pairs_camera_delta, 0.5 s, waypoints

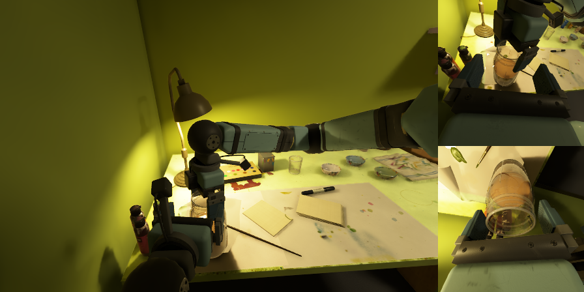R -33 141 501, -1 93 37, 46 33 -82, 94. L -49 138 400, 15 -21 97, 99 0 -15, 94. Camera 487, -6 -91 -41

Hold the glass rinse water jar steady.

R: position x=+5 y=-34 z=-14 rotation rx=+0.1 ry=+0.2 rz=-0.1 | L: position x=+0 y=+0 z=+0
